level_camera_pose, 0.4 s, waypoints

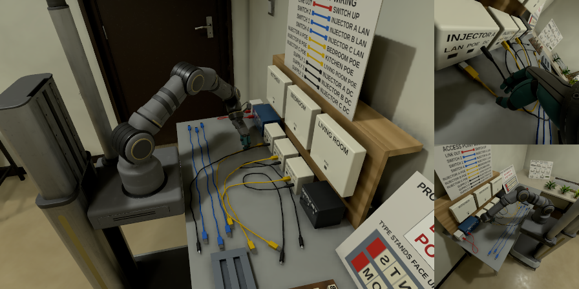R 69 676 942, 1 100 0, 30 0 -96, 17, tips 13 25 104, 20 54 105, 5 54 105. Base. Camera 1455, -4 58 82, 100 7 0
R517669486501600500530500404017t500500500i500500500m500500500 B500500500

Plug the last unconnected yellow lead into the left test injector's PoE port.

R517673486500600500530500405017i501501500
